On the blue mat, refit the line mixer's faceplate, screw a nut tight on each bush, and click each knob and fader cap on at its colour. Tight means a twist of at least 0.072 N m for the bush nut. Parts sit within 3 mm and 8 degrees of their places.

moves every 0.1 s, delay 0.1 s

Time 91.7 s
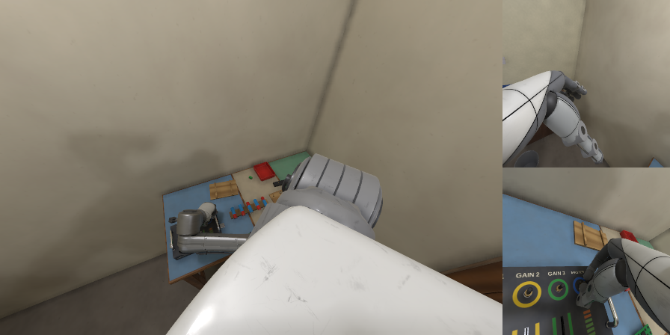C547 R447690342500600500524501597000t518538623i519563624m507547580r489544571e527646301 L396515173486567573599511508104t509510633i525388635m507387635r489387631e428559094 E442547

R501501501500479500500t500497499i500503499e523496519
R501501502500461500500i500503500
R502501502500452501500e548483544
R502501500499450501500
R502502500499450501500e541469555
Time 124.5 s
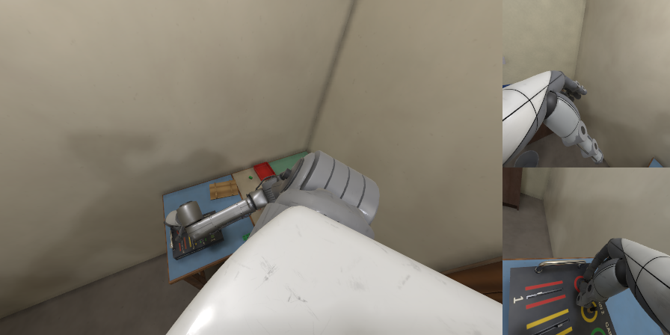C547 R416692329501600502403501523000t518539622i519563624m507547580r489543571e525626344 L396515173487567573599511508104t509510633i525388635m507387635r489387631e428559094 E442547

R501504500499527500500e501524468
R502504500499547500500e495538443
R502504500500555500500e485538433
R502504499501556500500e472531433
R502504499501557500500t500499502e462521439
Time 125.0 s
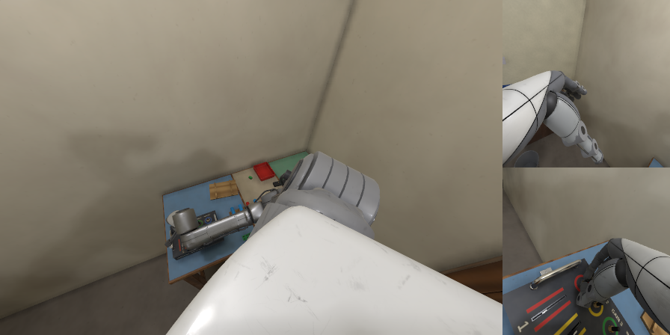C547 R416692329500600499426501567000t518539621i519563624m507547580r489543571e522637328 L396515173486567573599511508104t509510633i525388635m506387635r489387631e428559094 E442547

R501504499501557499500e454508455
R501503500501556499500e448501460
R501502500501549499500
R502499499501529498500t500498503
R502496499501503499500
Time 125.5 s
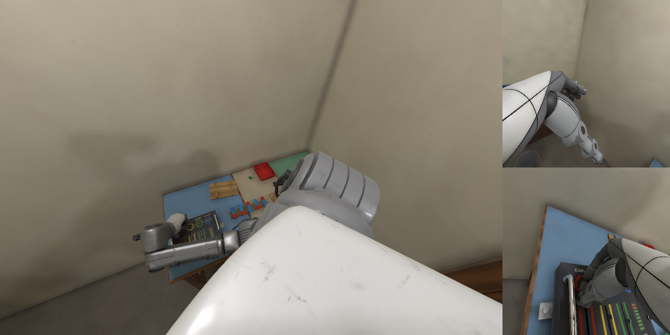C547 R416692329499600499517501599000t518540621i519563624m507547580r489543571e501642303 L396515173486567573599511508104t509510633i525388635m507387635r489387631e428558095 E442547

R502497501500474500500e523501522
R502498502500454500500t500500499
R502499501500446500500
R502499500500445501500
R500499501499444501500
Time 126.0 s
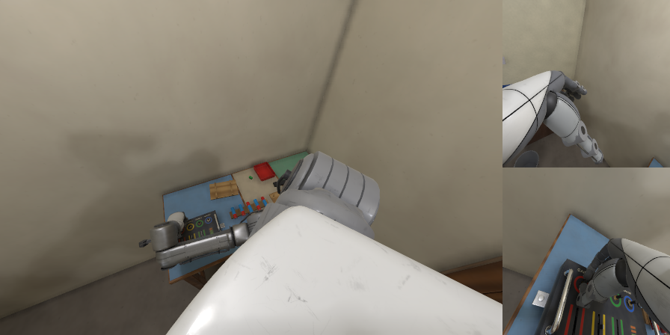C547 R416691329501600500468500595000t518538623i519563624m507547580r489543571e512641314 L397515173487567573599511508104t509510633i525388635m507387635r489387631e428559094 E442547

R500500501499444500500
R500499501499444501500e518462566
R501499501498452501500
R502503502498473501500
R501505501498498501500
